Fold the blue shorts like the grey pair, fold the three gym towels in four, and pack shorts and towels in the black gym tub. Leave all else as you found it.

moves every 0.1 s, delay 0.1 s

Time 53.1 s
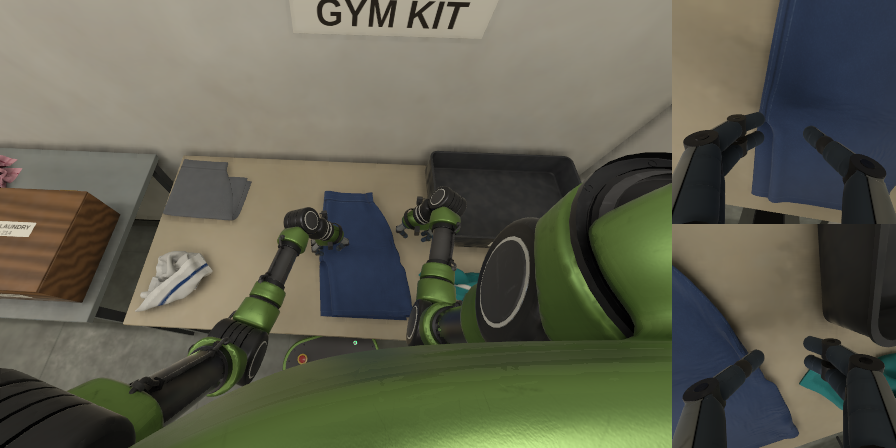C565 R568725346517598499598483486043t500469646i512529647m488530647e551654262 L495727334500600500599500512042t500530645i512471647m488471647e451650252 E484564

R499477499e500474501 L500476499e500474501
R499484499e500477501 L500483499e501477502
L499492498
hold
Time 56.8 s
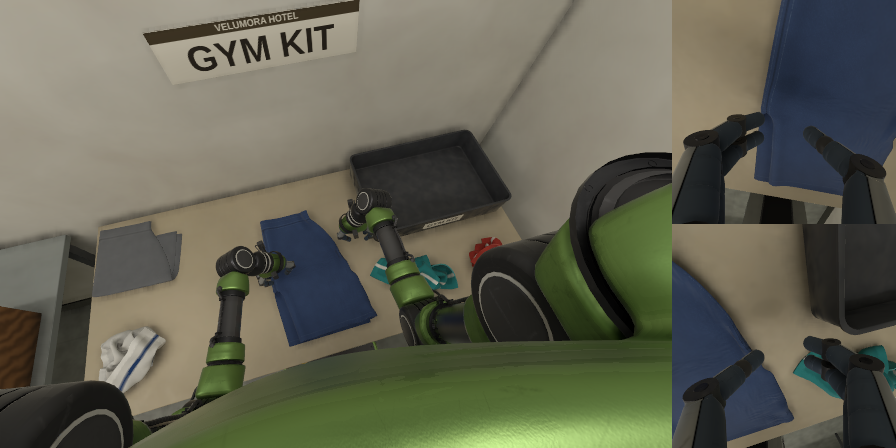C563 R514726354517598504597482517043t500469646i512529647m488529647e544653272 L449727320500600500591500542042t500530645i512471647m488471646e440653228 E484564

hold
R499500499
hold
hold
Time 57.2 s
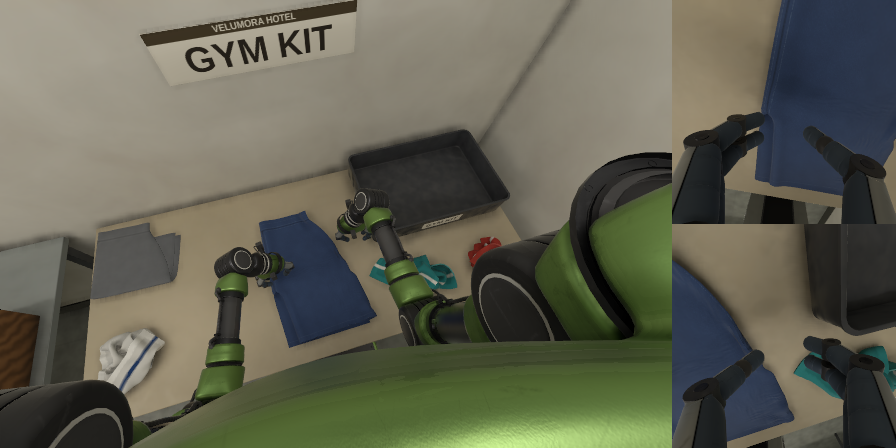C563 R513726353517598505597482518043t500469646i512529647m488529647e544653272 L448727319500600500590500543042t500530645i512471647m488471646e440653227 E484564

R500499499 E505500
E524500
E548500
E564500
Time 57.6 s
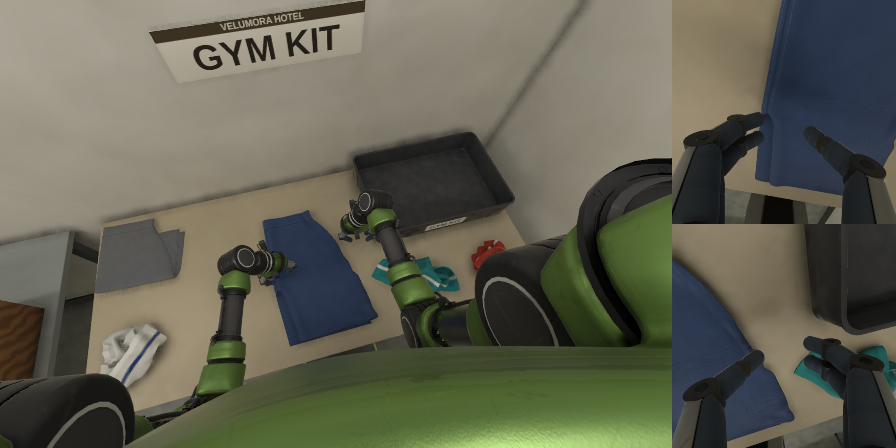C563 R516726353517598504597482516043t500469646i512529647m488529647e544653271 L450727320500600500591500541042t500530645i512471647m488471646e440653229 E487564

E558500
hold
hold
hold
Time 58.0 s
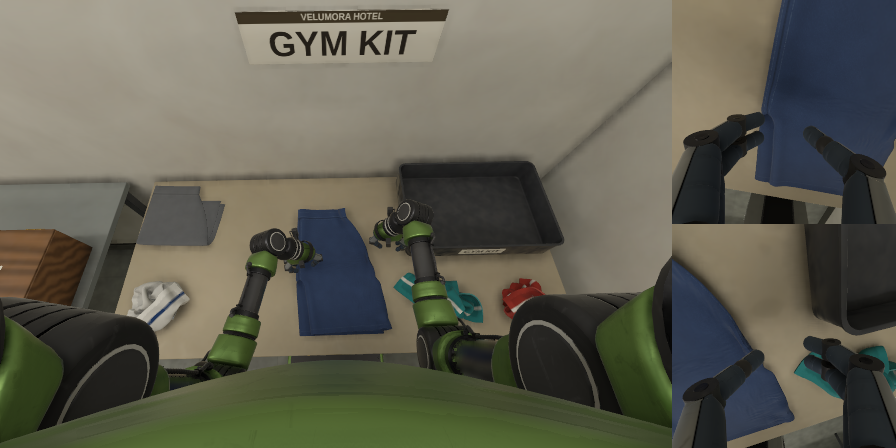C564 R549723342518598500598482493043t500469646i512529647m488529647e558650255 L477725325500600500598500518042t500530645i512471647m488471646e446650238 E499564

hold
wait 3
R500499499500498500500t500493500i500507500m500507500 L499500499500502501500t500508500i500492500m500492500
R499500498500496499500t500492500i500508500 L498500498501504501500
R498500497500494499500m500507500 L498500497501506502500
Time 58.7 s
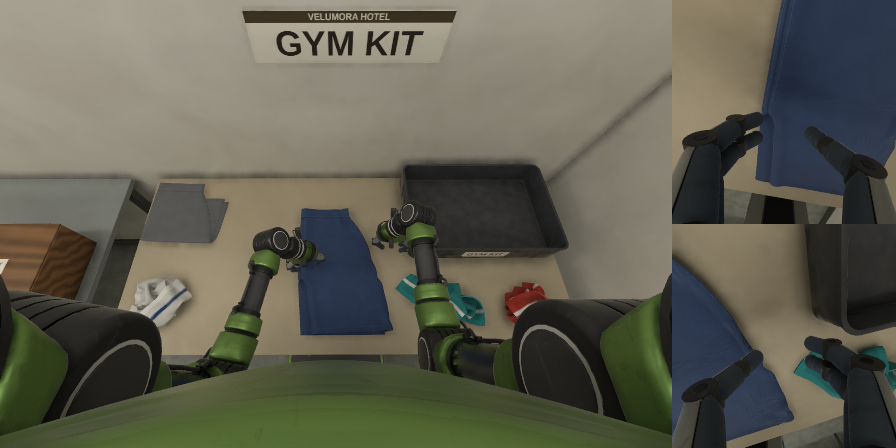C564 R551723341518598500598482492048t500466646i512532647m488532647e558650254 L479725325500600500599500515049t500533645i512468647m488468647e446650239 E500564

R498500496500493499500i500503500 L497500497501508503500
R498500496500491499500 L496500497501510503500i500499500
R497500496500490498500 L496500497501512504500
R496500495499488498500 L496500496501513504500
